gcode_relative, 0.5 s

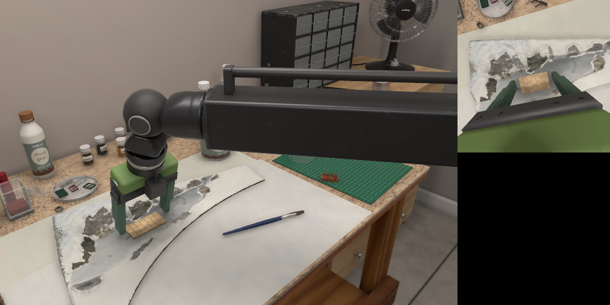R 209 895 30, 22 23 -95, 72 -70 0, 88. Camera -362 663 482, 88 9 -47, 8 -100 -3

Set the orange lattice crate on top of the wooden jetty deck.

G91 G1 X-0.2 Y0.3 Z15.8
